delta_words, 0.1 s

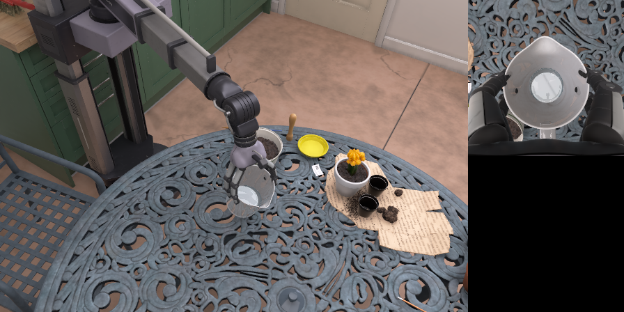R 67 913 698, 15 96 -26, -86 -1 -52, 107, tips 18 -62 147, 18 60 147, -18 60 148, -18 -60 147. Camera 1803, 1 75 66, 100 -2 0

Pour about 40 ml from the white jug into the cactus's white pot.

R right 38 down 5 away 6 tipaway 4 ccw 9 tipleft 3 close 15t499527502i501455498m501454497r501544498
